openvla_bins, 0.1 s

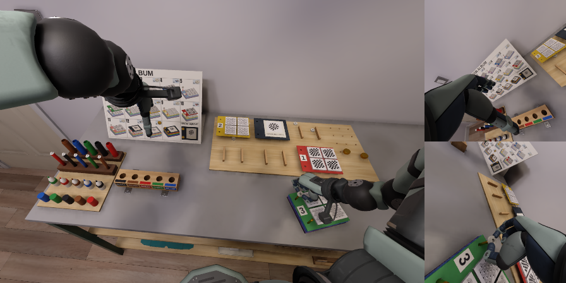R 290 173 624, 0 63 77, -46 -69 56, 6, tips 14 25 90, 16 51 91, 5 37 55, -8 32 50. L -148 -57 442, 0 63 77, 21 76 -62, 81, tips 13 10 103, 18 -89 104, 3 -89 105, -11 -90 102. Base. Camera 1458, 0 -63 -77

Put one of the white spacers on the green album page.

128 130 131 128 128 128 12 128 128 128 128 128 128 128 128 128 128 128 128 128 128 128 128 128 128 255 128 128 128 128 128 128 128 128 128 128 128 128 128 128 128
